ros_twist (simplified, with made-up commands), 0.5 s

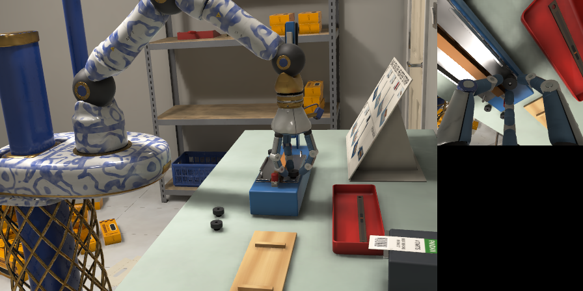R 593 -84 964, 0 0 -100, 37 -93 0, 30, tips 0 -23 146, 19 12 147, -21 10 147. Base. Camera 763 -1236 1367, -28 92 -28, 96 27 -7

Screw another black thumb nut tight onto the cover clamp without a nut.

twist: {linear: {x: 0.000, y: 0.000, z: 0.000}, angular: {x: 0.01, y: -0.01, z: 2.24}}
gripper: {position: 0.032}
thumb: {thumb_x: 0.000, thumb_y: 0.000, thumb_z: 0.000}
index: {index_x: 0.000, index_y: 0.000, index_z: 0.000}
middle: {middle_x: 0.001, middle_y: 0.003, middle_z: 0.000}
cmd_vel: {linear: {x: 0.000, y: 0.000}, angular: {z: 0.000}}
